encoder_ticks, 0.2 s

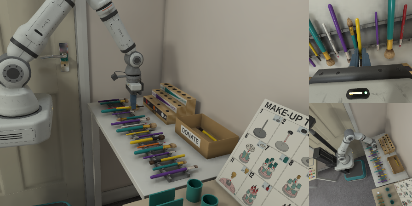R joints -9 33 116 0 31 8, 529 75 72, 1 0 -100, -2 100 0, 7. Torso joints 467. Camera 259 -1057 522, 29 89 -35, 95 -30 4
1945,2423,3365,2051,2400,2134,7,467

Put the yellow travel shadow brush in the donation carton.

1993,2427,3312,2054,2455,2196,0,467
